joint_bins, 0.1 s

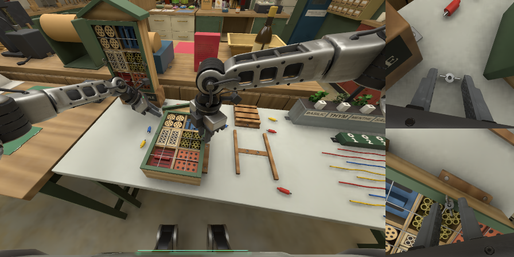R joints 100 22 -105 106 -84 77 140, 388 -40 100, 0 0 -100, -84 -54 0, 25. L joints 78 37 -96 63 -64 48 -53, 602 174 19, 25 -52 -81, -90 -43 0, 35. Torso joints 392. Base. Head 0 49. Camera 118 0 443, 66 0 -75, 0 -100 0

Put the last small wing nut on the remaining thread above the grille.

128 128 128 128 128 128 128 57 128 128 128 128 128 128 128 47 128 128 128 128 128 128
